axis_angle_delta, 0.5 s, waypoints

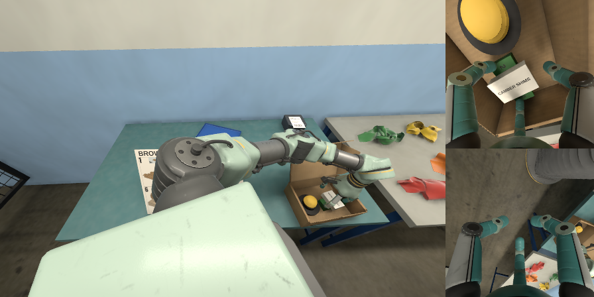R 337 -293 389, 0 0 -100, 34 94 0, 44, tips 0 -30 147, 26 15 147, -26 15 147. L 605 167 46, -3 5 -100, 9 99 5, 94, tips 0 52 147, 45 -26 147, -52 -30 146. Base. Head 69 48. Camera 54 72 688, 23 63 -74, 94 -35 0

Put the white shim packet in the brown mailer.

right position: 0.0 0.0 0.0; rotation: -0.97 -0.25 0.08 0.1; gripper: 4.5; thumb: 0.0 -0.1 0.0; index: 0.0 0.0 0.0; middle: 0.0 0.0 0.0
left position: 0.1 -0.1 4.6; rotation: 0.55 0.81 0.19 0.2; gripper: 9.0; thumb: 0.0 -0.1 0.0; index: 0.0 0.0 0.0; middle: 0.7 0.3 0.0
base: 0.0 0.0 0.0
